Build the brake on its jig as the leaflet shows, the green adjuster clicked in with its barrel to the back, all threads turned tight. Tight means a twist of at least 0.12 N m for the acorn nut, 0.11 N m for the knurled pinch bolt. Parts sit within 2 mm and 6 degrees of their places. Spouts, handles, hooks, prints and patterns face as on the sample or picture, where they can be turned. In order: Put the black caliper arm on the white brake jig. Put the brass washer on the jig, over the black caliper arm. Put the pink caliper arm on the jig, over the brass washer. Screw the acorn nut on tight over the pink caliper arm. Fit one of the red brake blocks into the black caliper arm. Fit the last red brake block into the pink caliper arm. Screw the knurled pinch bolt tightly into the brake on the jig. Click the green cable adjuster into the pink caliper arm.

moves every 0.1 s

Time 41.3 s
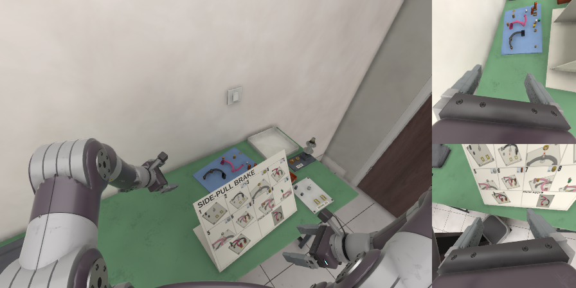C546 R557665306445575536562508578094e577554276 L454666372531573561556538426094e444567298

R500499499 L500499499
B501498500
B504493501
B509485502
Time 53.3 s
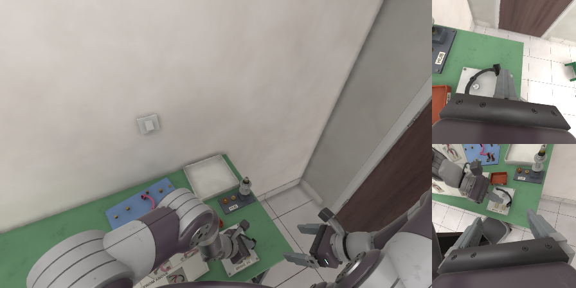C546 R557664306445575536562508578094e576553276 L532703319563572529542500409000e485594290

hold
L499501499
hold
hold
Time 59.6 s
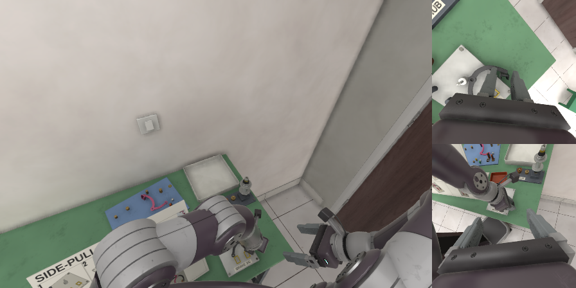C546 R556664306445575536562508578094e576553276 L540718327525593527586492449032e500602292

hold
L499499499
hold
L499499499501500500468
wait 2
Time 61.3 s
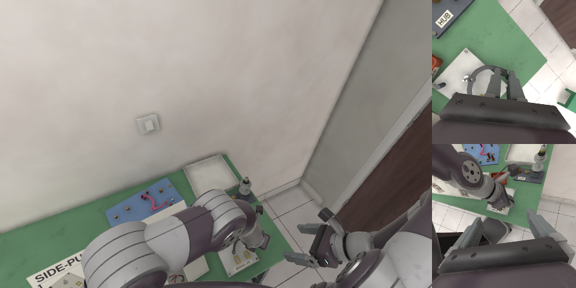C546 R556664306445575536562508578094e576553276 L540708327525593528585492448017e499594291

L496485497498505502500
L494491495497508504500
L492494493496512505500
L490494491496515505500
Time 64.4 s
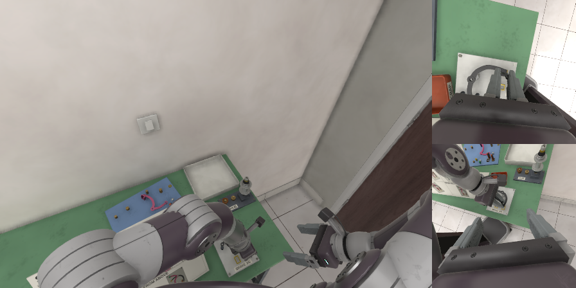C546 R557664306445575536562508578094e576553276 L531710318532594514542499409017e488595288

hold
hold
hold
L499500500
L499501500
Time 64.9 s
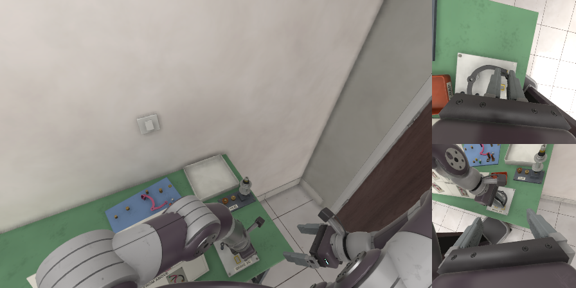C546 R557664306445575536562508578094e576553276 L531710318532594514542499409017e487596288

L499502499
L499503499
L499504500
L499505500
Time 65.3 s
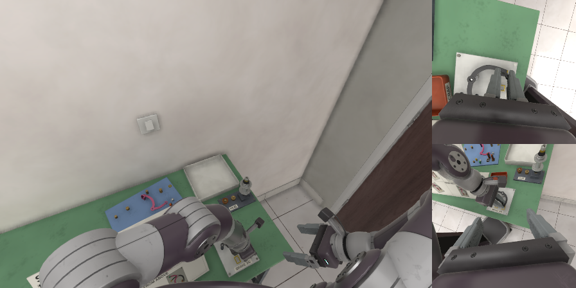C546 R557664306445575536562508578094e576553276 L531712318532594514542499409017e488597288

L499505499
L499504499
L499504500
L499504500
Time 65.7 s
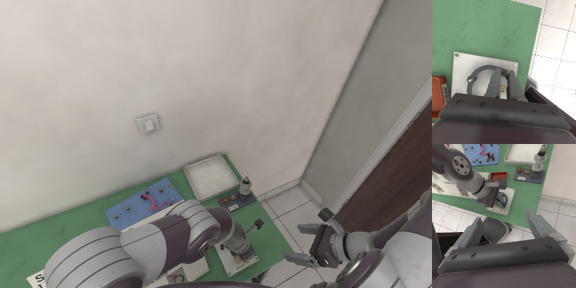C546 R557664306445575536562508578094e576553276 L531714318532594514542499409017e488600288

L499504499
L499504499500500500500
L499503500
L499502500
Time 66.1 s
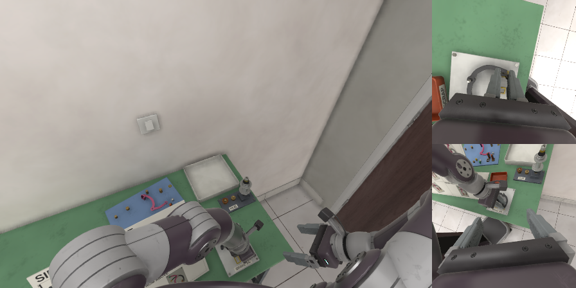C546 R557664306445575536562508578094e576553276 L531716318532594514542499409017e488601288

hold
L499501500499500500500
hold
hold
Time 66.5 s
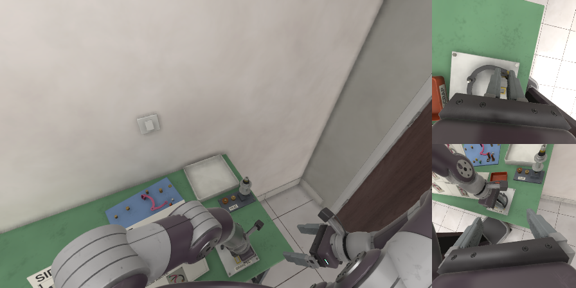C546 R557664306445575536562508578094e576553276 L531716319531594514542499409017e488601289

L499500499
L499499499499500500510
L499499499499500500508
hold
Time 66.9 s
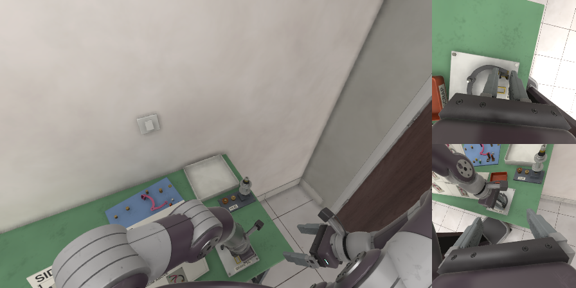C546 R557664306445575536562508578094e576553276 L531716318531594513542499409025e489601289

hold
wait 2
L499493500501500500500
L499487500
L499480501501499500500
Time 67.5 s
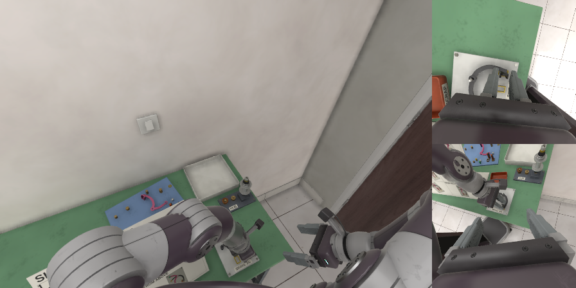C546 R557664306445575536562508578094e576553276 L531714318531594514542500409025e488598288

L497476504
L492479513500498500500
L486484523499496500500
L479487534499494500500
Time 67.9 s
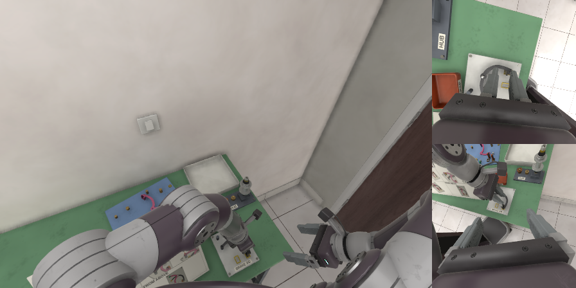C546 R557664306445575536562508578094e576553276 L528705324531594515545499411025e486590292

L474489542499492500500
L472490545499492500500
L471491545500492500500
L470491544500492500500
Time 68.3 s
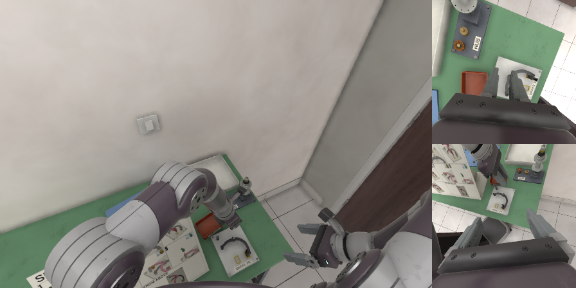C546 R557664306445575536562508578094e576553276 L517700343529594517555498417025e481586303

L470492543500492500500
L468493543500491500500e482500523
L465495542501491500500
L462497539502491499500
